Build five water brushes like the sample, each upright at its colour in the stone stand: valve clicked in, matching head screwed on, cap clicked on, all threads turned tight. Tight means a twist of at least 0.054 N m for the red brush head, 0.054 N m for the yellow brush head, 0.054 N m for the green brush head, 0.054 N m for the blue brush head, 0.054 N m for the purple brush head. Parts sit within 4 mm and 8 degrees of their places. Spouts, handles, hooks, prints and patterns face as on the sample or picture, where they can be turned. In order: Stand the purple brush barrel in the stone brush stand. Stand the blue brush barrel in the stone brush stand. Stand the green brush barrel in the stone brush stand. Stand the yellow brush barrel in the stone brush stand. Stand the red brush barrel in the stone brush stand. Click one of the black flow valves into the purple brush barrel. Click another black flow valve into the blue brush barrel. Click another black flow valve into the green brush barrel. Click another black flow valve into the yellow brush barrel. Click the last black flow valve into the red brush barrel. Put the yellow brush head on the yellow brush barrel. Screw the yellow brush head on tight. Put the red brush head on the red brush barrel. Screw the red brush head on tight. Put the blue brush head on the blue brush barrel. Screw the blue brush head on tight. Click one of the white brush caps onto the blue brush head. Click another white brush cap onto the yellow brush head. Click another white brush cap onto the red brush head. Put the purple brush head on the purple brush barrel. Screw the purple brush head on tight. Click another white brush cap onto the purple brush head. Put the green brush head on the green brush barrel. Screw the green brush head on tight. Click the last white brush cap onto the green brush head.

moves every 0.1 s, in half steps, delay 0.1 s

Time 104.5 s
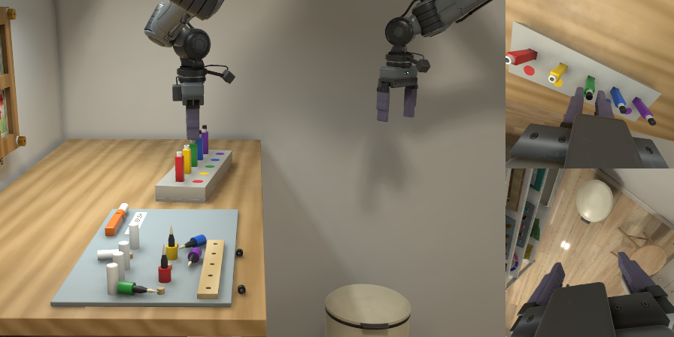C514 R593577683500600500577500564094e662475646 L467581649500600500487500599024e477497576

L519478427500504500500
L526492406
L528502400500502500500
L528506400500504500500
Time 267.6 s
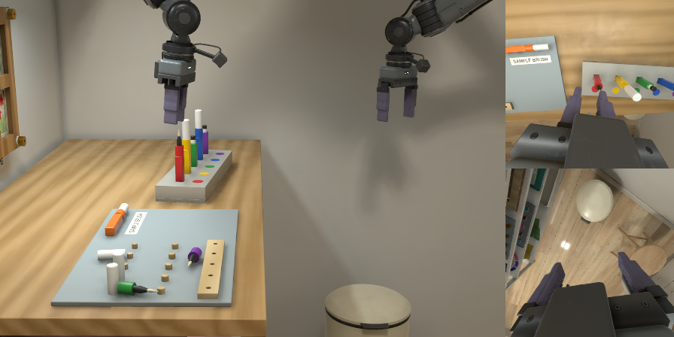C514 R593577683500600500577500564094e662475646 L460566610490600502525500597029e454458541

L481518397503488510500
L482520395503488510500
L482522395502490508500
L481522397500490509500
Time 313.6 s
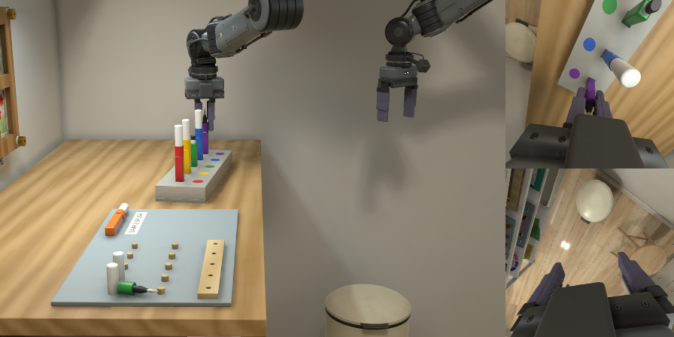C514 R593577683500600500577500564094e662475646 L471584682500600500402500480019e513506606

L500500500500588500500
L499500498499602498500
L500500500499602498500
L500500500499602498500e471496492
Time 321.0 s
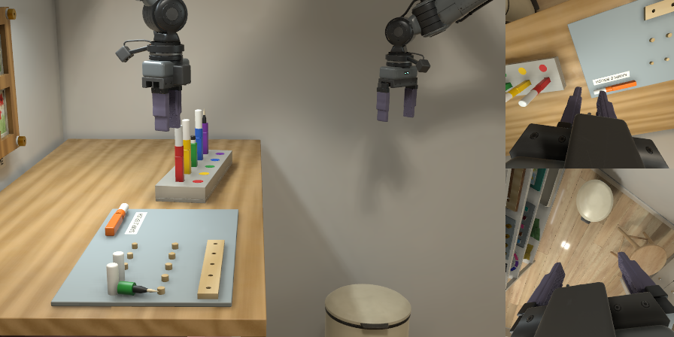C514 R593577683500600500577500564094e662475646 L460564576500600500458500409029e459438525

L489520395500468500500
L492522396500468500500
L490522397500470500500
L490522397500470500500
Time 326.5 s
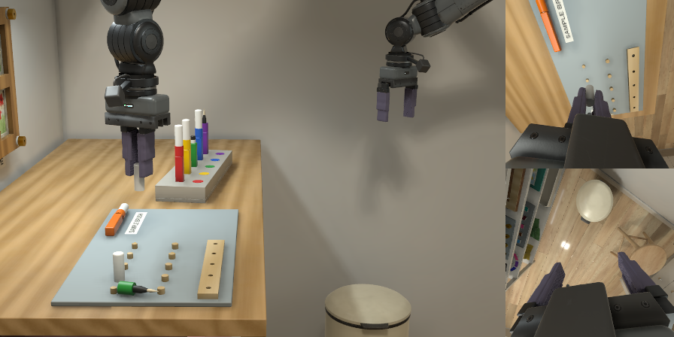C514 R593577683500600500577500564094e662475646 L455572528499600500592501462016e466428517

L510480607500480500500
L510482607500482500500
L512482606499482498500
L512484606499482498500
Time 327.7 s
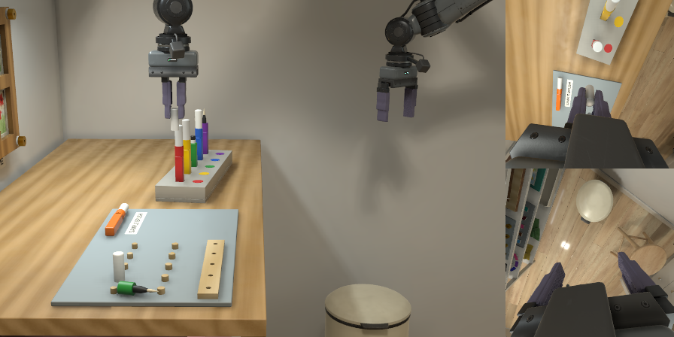C514 R593577683500600500577500564094e662475646 L463561599500600500600500503016e453449538

L510490607500482500500
L513492608500480500500e479540599
L510492607500480500500e483534603
L510494607500480500500e490530604
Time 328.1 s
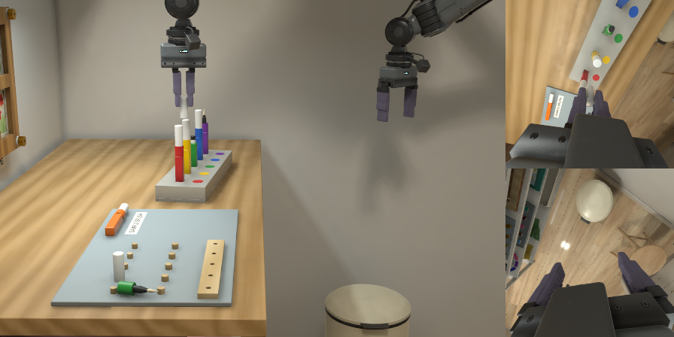C514 R593577683500600500577500564094e662475646 L465559623500600500599500517016e447459558

L512494606500480500500e497526605
L513496608500480500500e496506615
L511498609500480500500e494486620
L509498610500478500500e506492614
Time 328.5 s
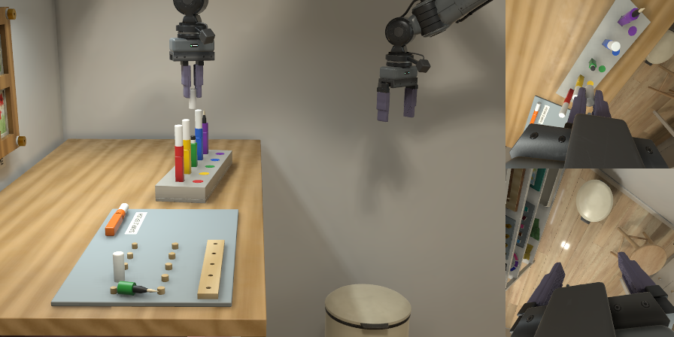C514 R593577683500600500577500564094e662475646 L468558647500600499595500532016e446464582

L510502607500478500500e522506604
L512508606500476500500
L511514600501474502500
L509520574501474502500
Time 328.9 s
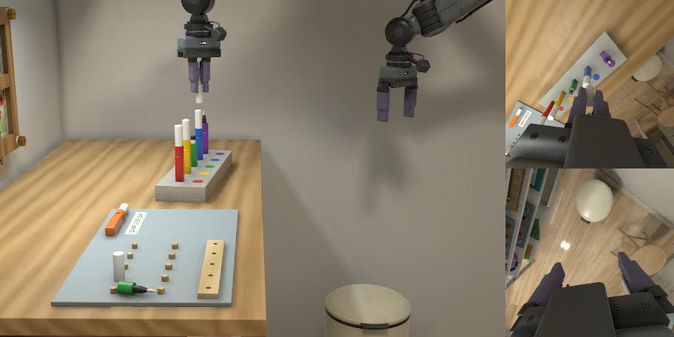C514 R593577683500600500577500564094e662475646 L470558671500600499588500548016e450464606

L506524546502478499500
L501516520502488499500
L500504504500496500500
hold
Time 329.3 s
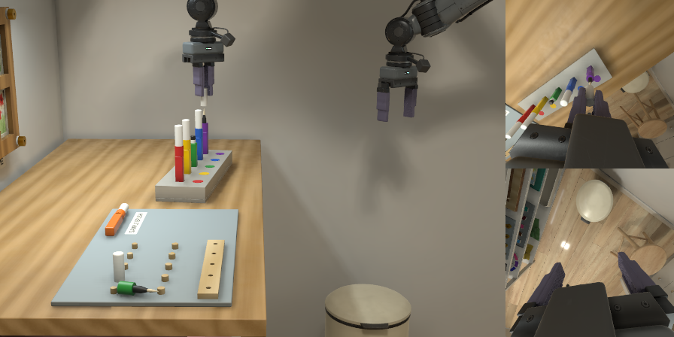C514 R593577683500600500577500564094e662475646 L471562682500600500579500561016e456467616

hold
L498512501
L496526502
L498534501
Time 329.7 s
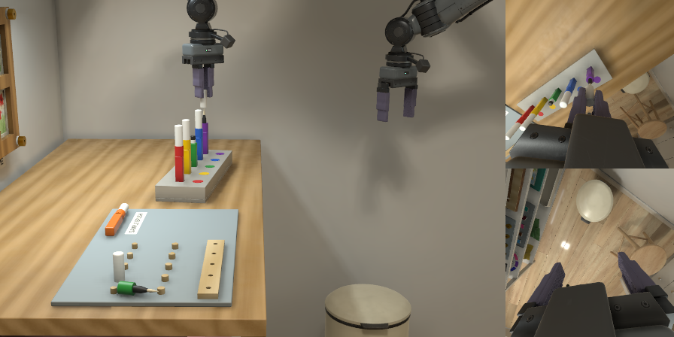C514 R593577683500600500577500564094e662475646 L471564683500600499579500561016e456467617

L500536500
L501534502
L500528500
L501524497
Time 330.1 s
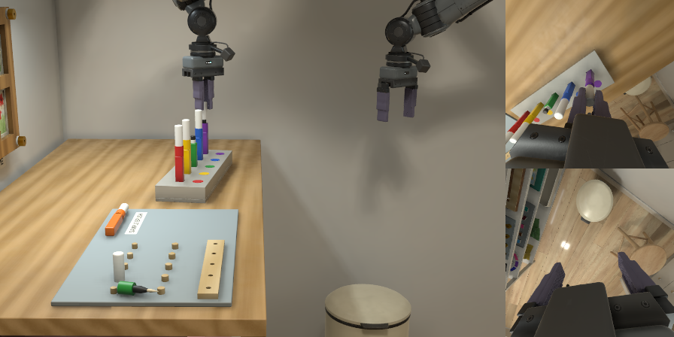C514 R593577683500600500577500564094e662475646 L471572683500600499579500561016e459470618

L502522495
L505524493
L507534487500500500500
hold
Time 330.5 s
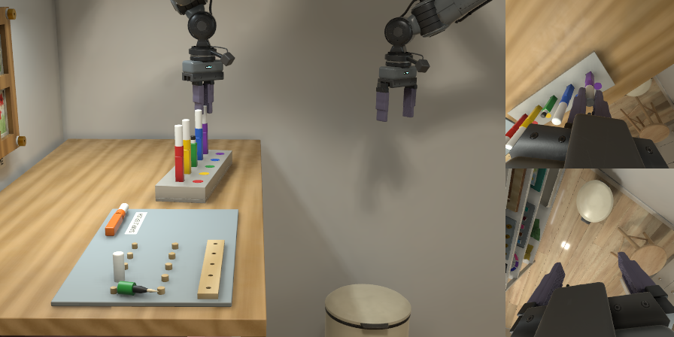C514 R593577683500600500577500564094e662475646 L471574683500600500579500561016e460471618

hold
L502510495
L501496497
L500486500e494488505
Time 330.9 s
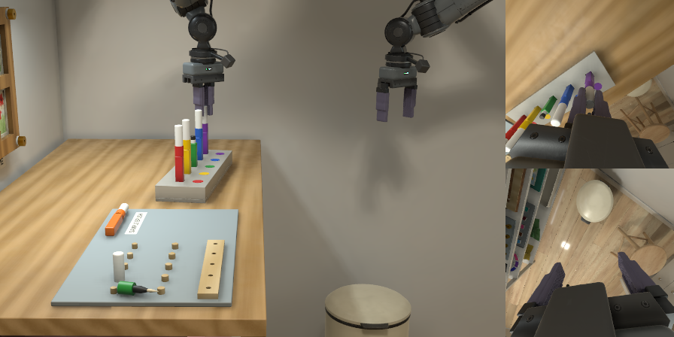C514 R593577683500600500577500564094e662475646 L471575683500600500579500561016e460472617

L498480501
L498484501
hold
hold
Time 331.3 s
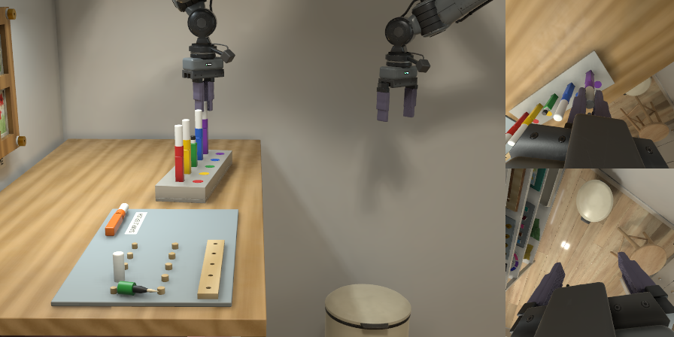C514 R593577683500600500577500564094e662475646 L471572683500600500579500561016e459470618

hold
L500510500
L500518500500500500513
L500514500
hold
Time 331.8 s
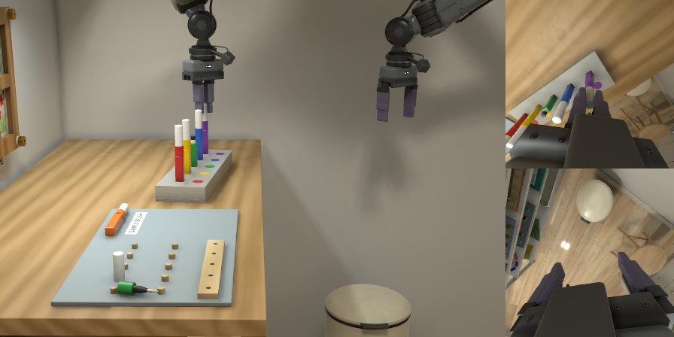C514 R593577683500600500577500564094e662475646 L471574683500600500579500561016e460471618

hold
L500494500
L500468500
L499444494
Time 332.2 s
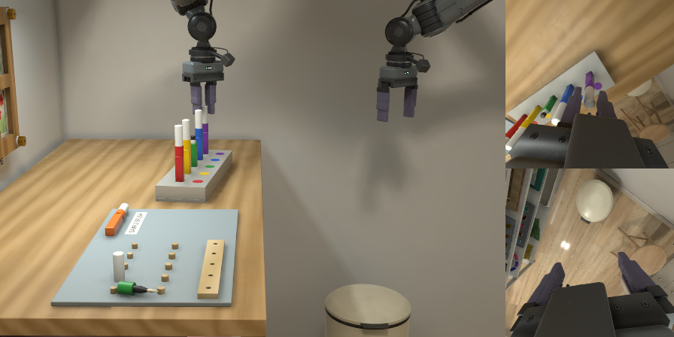C514 R593577683500600500577500564094e662475646 L471574683500600500579500561029e460471618

L495444464500492500500
L495460428500486500500
L495478402500486500500
L494490393499486498500e466492403
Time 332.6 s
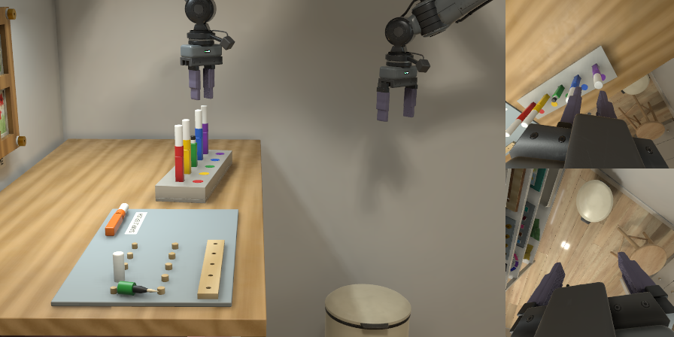C514 R593577683500600500577500564094e662475646 L470563675500600500576500565029e453468608

L492496392499488498500
L492500392500490500500
L494504391500490500500
L493504394500490500500
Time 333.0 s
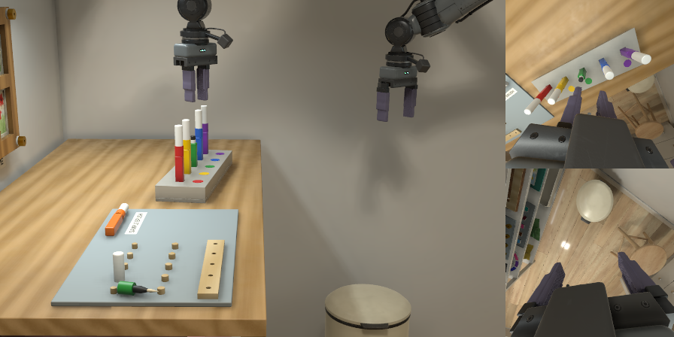C514 R593577683500600500577500564094e662475646 L468561651500600500570500572029e447466586

L493506394500490500500
L492508392499490498500
L492508392499492498500e508466406
L493508394500492500500e513460408
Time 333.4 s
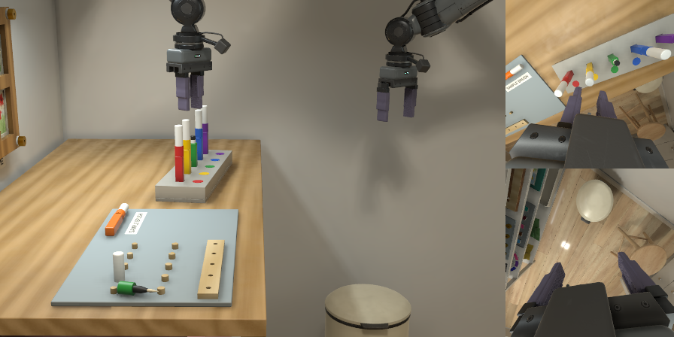C514 R593577683500600500577500564094e662475646 L467563627500600500564500577029e447462563

L494510391500492500500e521460409
L494512391500492500500e525458413
L493512394500490500500e526454419
L493512394500490500500
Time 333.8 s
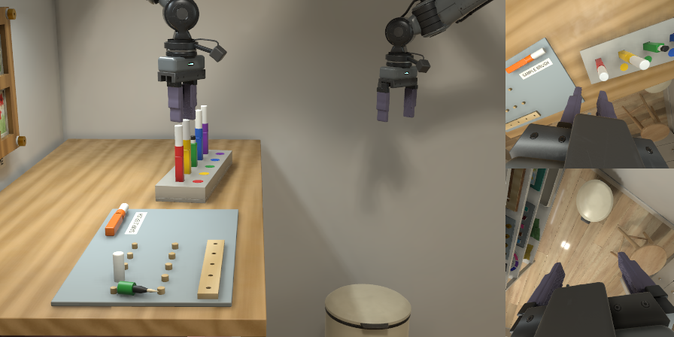C514 R593577683500600500577500564094e662475646 L465564606500600500559500580029e451453542

L493512394500492500500
L493514394500492500500
L492514392500492500500
L492516392500492500500
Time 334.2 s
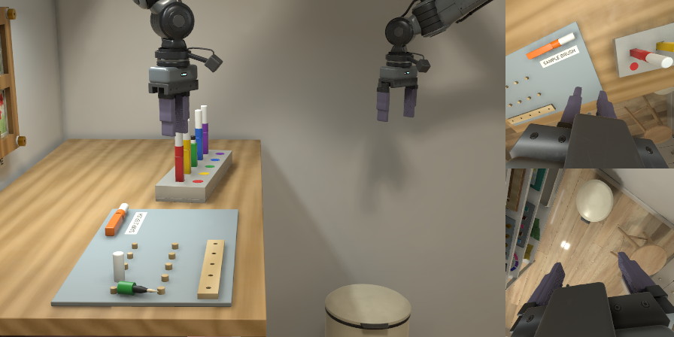C514 R593577683500600500577500564094e662475646 L464567580500600500553500585029e458443528

L491516395500490500500
L494516395500490500500
L493518394500492500500
L493520394500492500500
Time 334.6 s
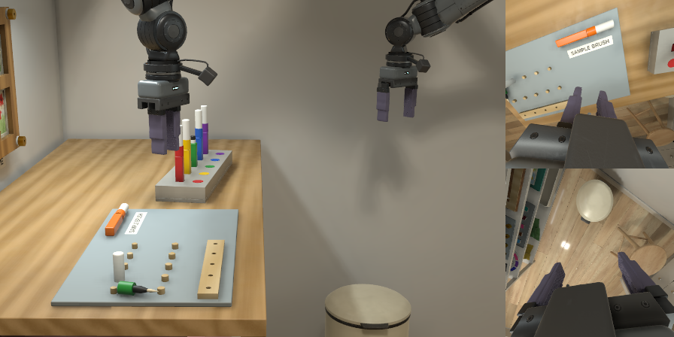C514 R593577683500600500577500564094e662475646 L462571556500600500547500588029e463434520

L492520396501492502500
L493520394501490502500
L493522394500490500500
L494524395500492500500
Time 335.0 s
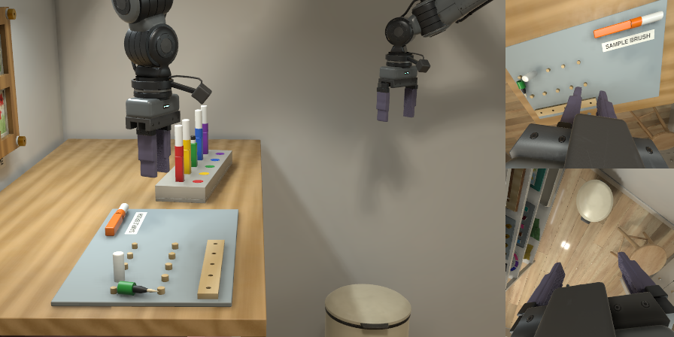C514 R593577683500600500577500564094e662475646 L460576533500600500541500591029e465432518

L495528397500492500500
L495530397500490500500
L493532398500488500500
L493534398498488501500
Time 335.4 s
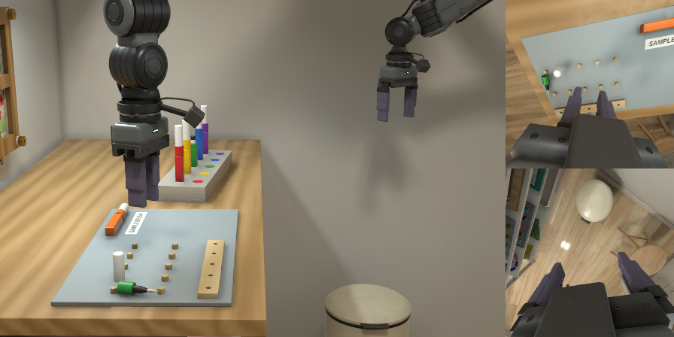C514 R593577683500600500577500564094e662475646 L459581512500600500536500593029e466437518

L493542403498488501500
L492548410500488500500
L495552433500490500500e531594520
L497548459499490503500e536584518
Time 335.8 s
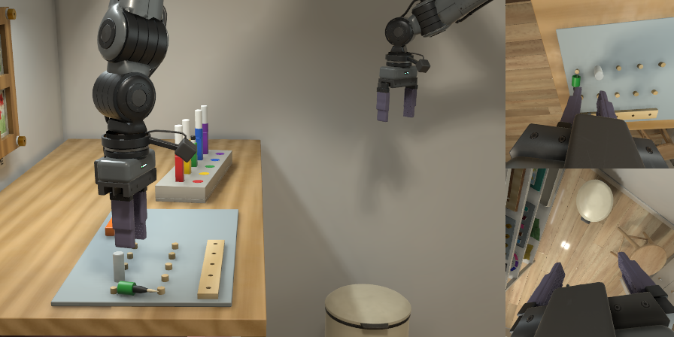C514 R593577683500600500577500564094e662475646 L457591488501600501526499597029e469453521

L496530484499494503500
L498510492
hold
hold
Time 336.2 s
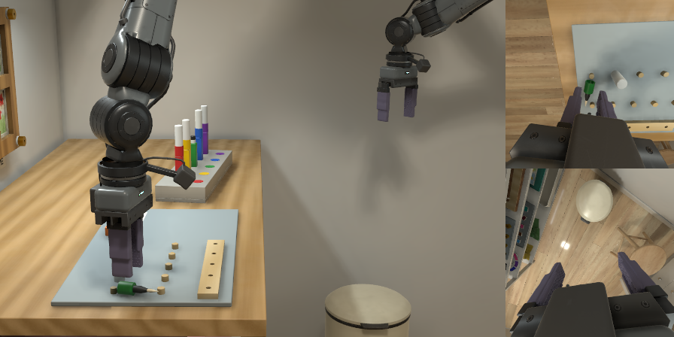C514 R593577683500600500577500564094e662475646 L457597482500600500522500598029e474465523

L501500502
hold
L500510500
L501532502
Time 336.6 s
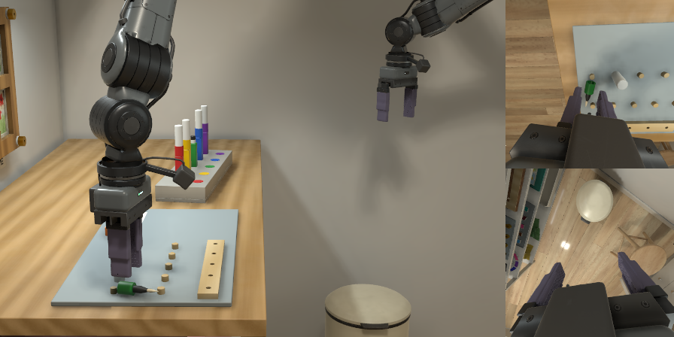C514 R593577683500600500577500564094e662475646 L457597482500600500521500598029e474464523

L504542503
L504532500
L499520498
L497512499
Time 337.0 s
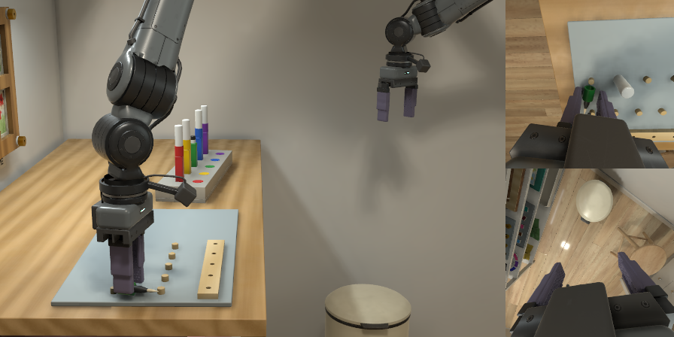C514 R594577683500600500577500564094e662475646 L457604483500600500522500598029e481475526

L500508500
hold
hold
hold
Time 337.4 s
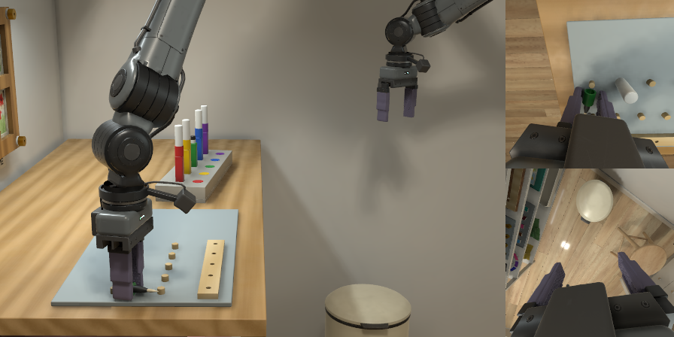C514 R593577683500600500577500564094e662475646 L457606483500600500521500598029e484479527

L500500500500500500481
hold
hold
hold
hold
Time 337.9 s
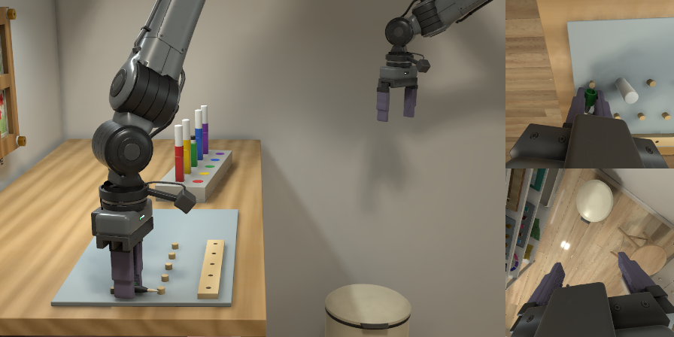C514 R593577683500600500577500564094e662475646 L457606483500600500521500598019e484478527

hold
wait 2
L500486500
L500472500500502500500
L495460503500514500500
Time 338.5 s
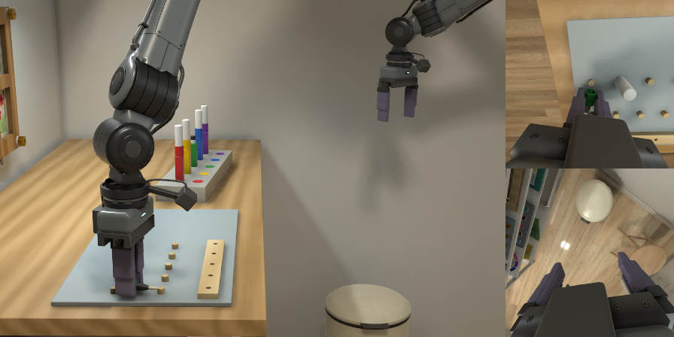C514 R594577683500600500577500564094e662475646 L457604483500600500522500598019e482476526

L502458513499526498500
L504462521499534498500
L503468528500536500500
L506476533502538499500
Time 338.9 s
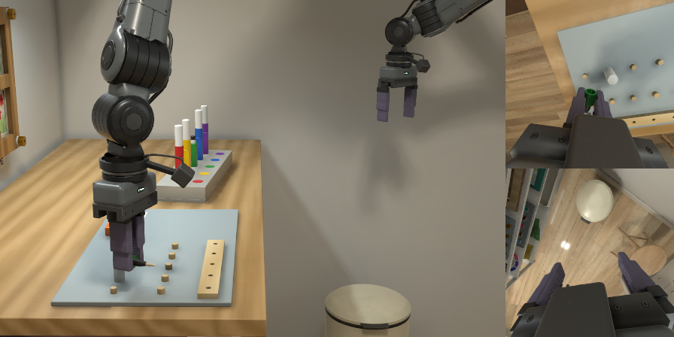C514 R593577683500600500577500564094e662475646 L457596486500600499541501591019e471462523

L504482538502538499500
L504486543500536500500
L505488545500536500500
L503492546500538500500
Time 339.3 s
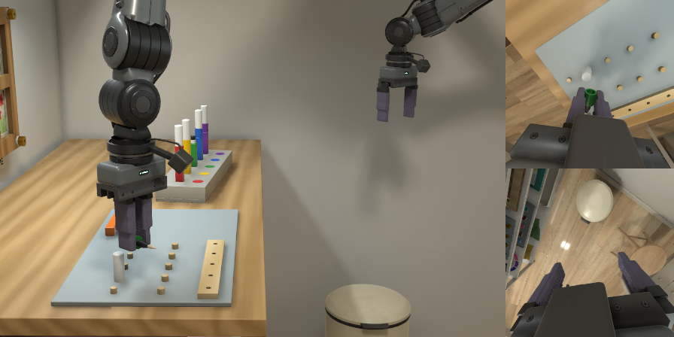C514 R593577683500600500577500564094e662475646 L458592494499600500565501576019e466452523

L503496546500538500500
L504498547499538498500
L505500549499538498500
L505502549500536500500
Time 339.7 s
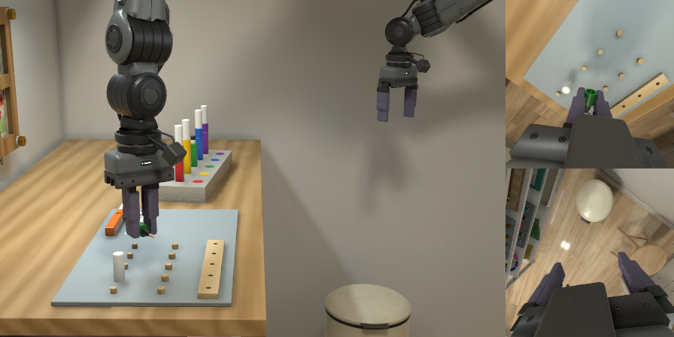C514 R593577683500600500577500564094e662475646 L459591505500600500584500554019e464448523

L505504549502536499500
L505504549502538499500
L504506552500538500500
L503508550500538500500
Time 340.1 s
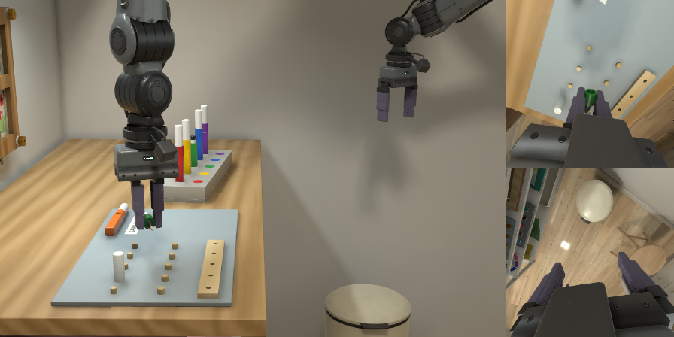C514 R593577683500600500577500564094e662475646 L460591516500600500596500527019e463446524

L505508549500536500500
L505508549500536500500
L505510549500538500500
L502514548500538500500
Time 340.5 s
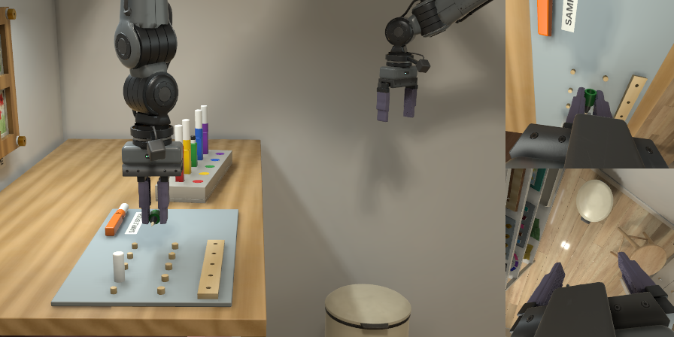C514 R593577683500600500577500564094e662475646 L461593525500600500600500503019e461447525

L506514546500536500500
L505514545500536500500
L504514543500538500500
L503514541500538500500
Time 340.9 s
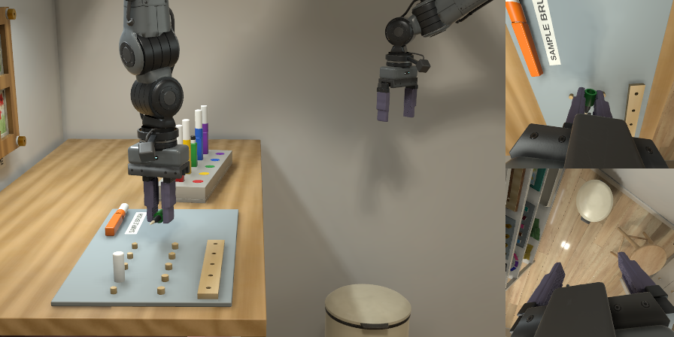C514 R593577683500600500577500564094e662475646 L462596536500600500597500474019e460451529

L504516538500536500500
L503518532500536500500
L503520528500536500500
L500518518500532500500e501518511
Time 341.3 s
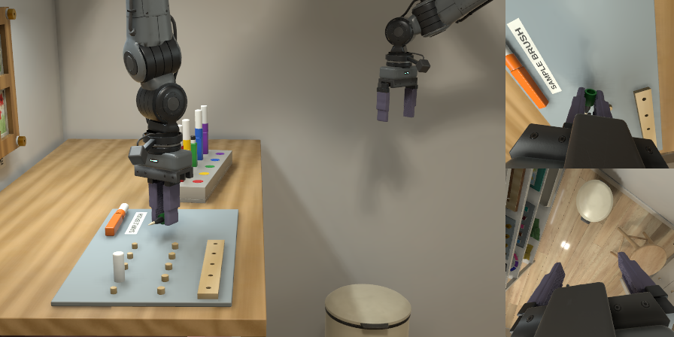C514 R593577683500600500577500564094e662475646 L463600545500600500583500445019e458455533

L500514509500524500500
L502516504500514500500
L501520502
L500516500
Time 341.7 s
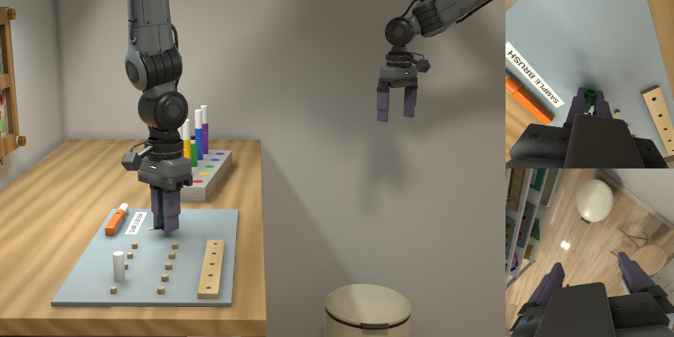C514 R593577683500600500577500564094e662475646 L463604547500600500574500432019e458459536

L500510500500500500512
hold
L500502500
hold
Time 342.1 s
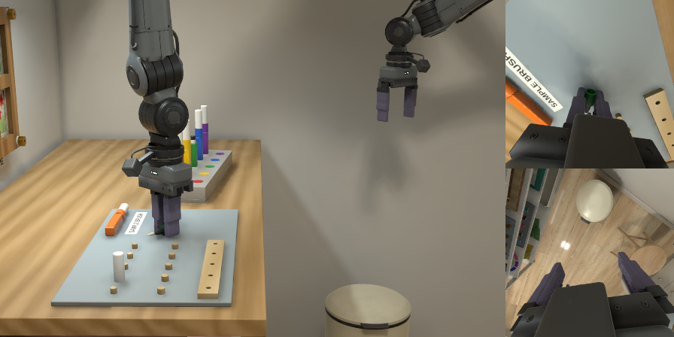C514 R593577683500600500577500564094e662475646 L463606547500600500574500432019e458461537

hold
hold
hold
hold
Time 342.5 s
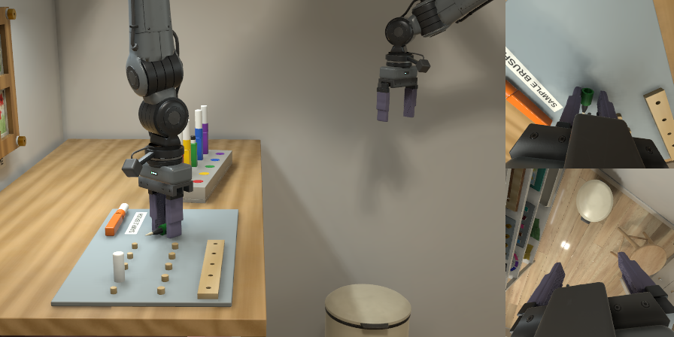C514 R593577683500600500577500564094e662475646 L463606547500600500574500432031e458461537

hold
hold
L500480500
L500464500500492500500
L497474499500454500500
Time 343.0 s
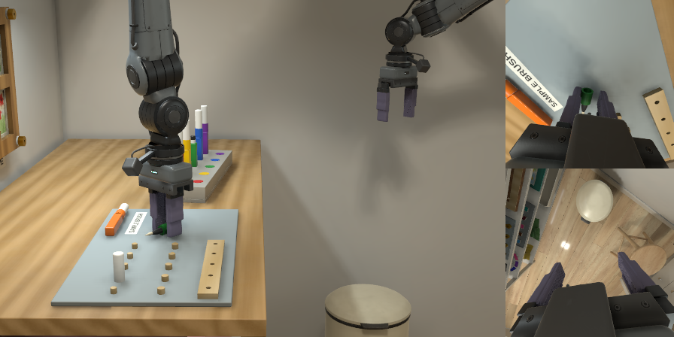C514 R593577683500600500577500564094e662475646 L463605547500600500574500432031e458460536

L500492500500416500500
L503500501500400500500
L500500500500396500500
L500500500500396500500e506502495
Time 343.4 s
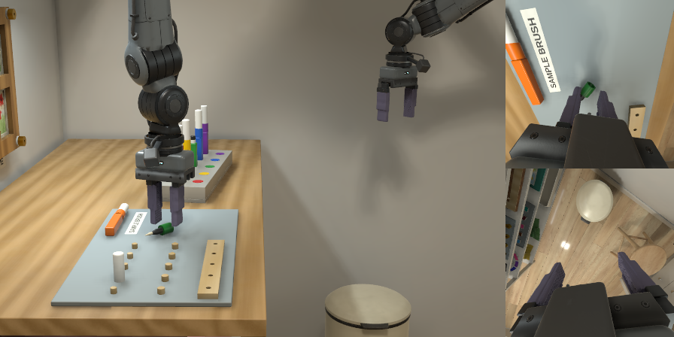C514 R593577683500600500577500564094e662475646 L463601547500600500598500479031e460457532

L502500499500396500500
L500500500500396500500
L500500500500394500500
L500500500500394500500
